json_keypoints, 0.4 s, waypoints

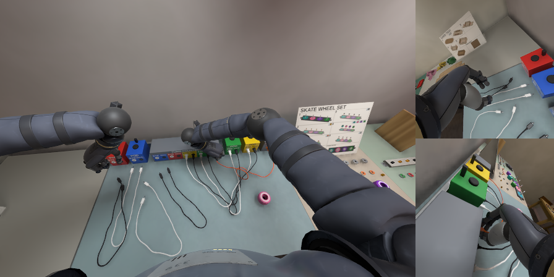R 528 -102 48, 4 -9 -99, -17 -98 9, 5, tips 13 36 124, 23 56 126, 6 56 125, -10 42 56, -22 42 51. L 419 300 244, 5 1 -100, 17 -99 0, 24, tips 15 -27 124, 23 -66 125, 6 -67 125, -10 -40 66, -21 -39 60. Base. Head -7 50. Camera 126 -9 680, 64 -8 -76, -12 -99 0
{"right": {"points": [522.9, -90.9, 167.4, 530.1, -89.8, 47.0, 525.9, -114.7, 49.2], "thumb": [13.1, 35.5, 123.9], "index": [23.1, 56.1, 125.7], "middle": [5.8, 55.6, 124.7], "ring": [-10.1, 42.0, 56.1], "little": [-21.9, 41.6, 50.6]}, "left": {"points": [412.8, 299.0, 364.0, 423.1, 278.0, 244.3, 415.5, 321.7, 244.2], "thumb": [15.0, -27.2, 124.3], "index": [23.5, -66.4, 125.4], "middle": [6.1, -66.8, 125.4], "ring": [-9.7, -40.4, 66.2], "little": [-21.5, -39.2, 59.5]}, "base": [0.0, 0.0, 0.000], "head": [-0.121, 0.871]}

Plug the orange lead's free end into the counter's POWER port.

{"right": {"points": [519.8, -92.2, 164.7, 526.9, -93.7, 44.5, 523.5, -113.4, 46.2], "thumb": [16.5, 53.4, 117.6], "index": [21.4, 45.7, 121.7], "middle": [5.5, 48.8, 121.4], "ring": [-10.6, 41.5, 56.7], "little": [-21.5, 41.6, 50.5]}, "left": {"points": [413.2, 299.0, 363.9, 423.5, 277.9, 244.1, 415.8, 321.8, 244.0], "thumb": [15.1, -27.0, 124.4], "index": [23.9, -66.5, 125.4], "middle": [6.3, -66.6, 125.4], "ring": [-10.2, -40.4, 66.2], "little": [-21.1, -38.5, 59.6]}}
